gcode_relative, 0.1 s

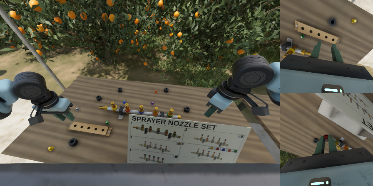R 369 -302 221, 0 -1 -100, -58 82 -1, 14. L 374 348 166, 0 0 -100, 1 100 0, 34. Base. Camera 150 0 572, 69 0 -72, 0 -100 0

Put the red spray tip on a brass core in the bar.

T1 G91 G1 X7.2 Y22.0 Z-2.7 A-0.3 B0.4 C-2.2 S0.0
